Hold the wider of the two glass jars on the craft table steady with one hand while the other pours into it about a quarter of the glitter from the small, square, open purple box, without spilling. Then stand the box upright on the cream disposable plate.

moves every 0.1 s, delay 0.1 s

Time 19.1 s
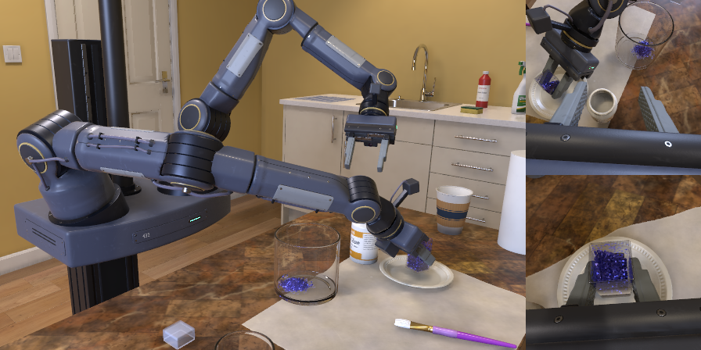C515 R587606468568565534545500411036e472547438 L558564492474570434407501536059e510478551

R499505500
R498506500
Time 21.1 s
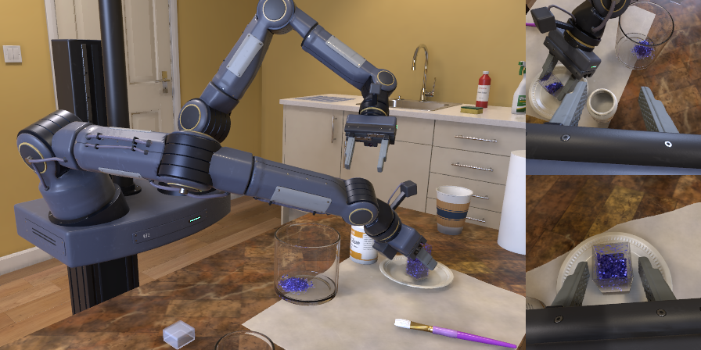C515 R585606467568565534545500411057e471547437 L558564492474570434407501536059e510478551

R479462489501500500509
R476457488
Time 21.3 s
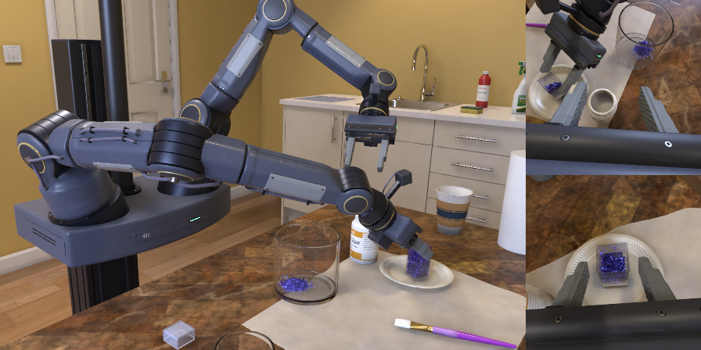C515 R582599465568565534545499411064e468541432 L558564492474570434407500536059e510478551

R474456487500500500503
R476461489
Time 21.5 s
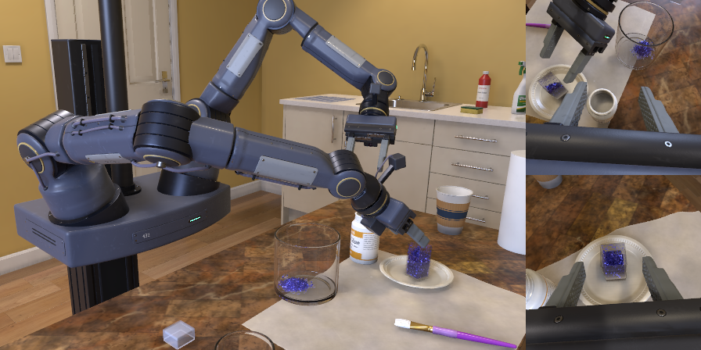C515 R577590463568565534545500411069e464534428 L558564492474570434407500536059e510478551

R480468490
R486478494 L499499500
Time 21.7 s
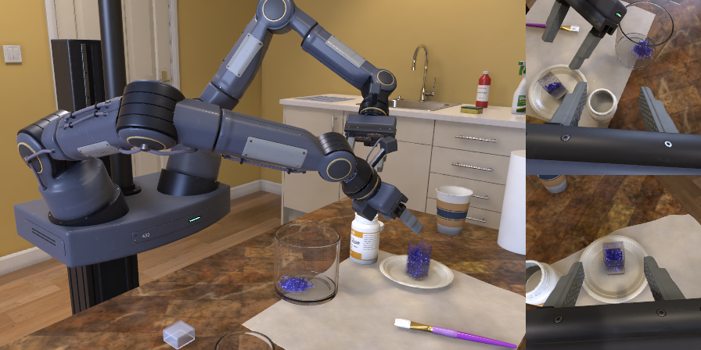C515 R572582461568565534545499411069e459526424 L558564492474570434407501536059e510479551

R491485496
R495492499
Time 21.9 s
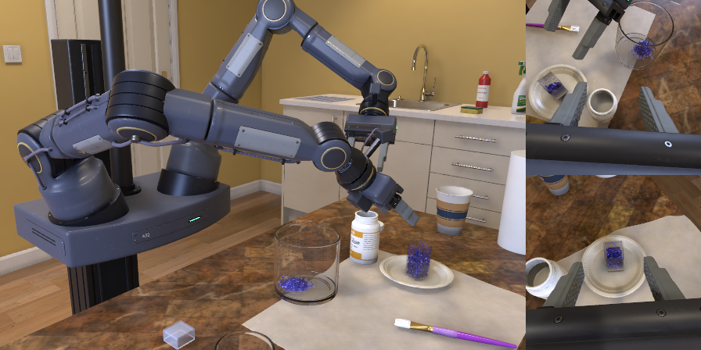C515 R570579460568565534545499411069e456523422 L558564492474570434407501536059e511479551

hold
hold
